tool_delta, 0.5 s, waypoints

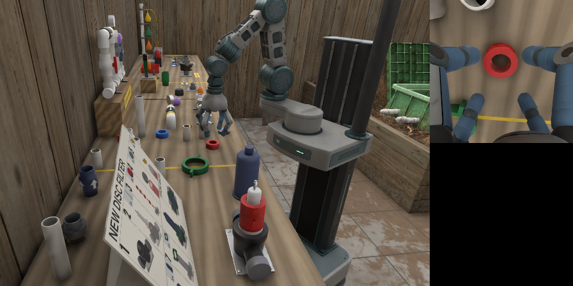R 13 477 1140, 0 100 0, 86 0 -50, 75, tips 0 -47 157, 47 0 157, 0 47 158, -47 0 157. Base. Camera 558, 2 43 90, 100 -4 0

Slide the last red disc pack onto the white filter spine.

R498500529500500500489t500504499i495500500m500495498r505500500 B500500500
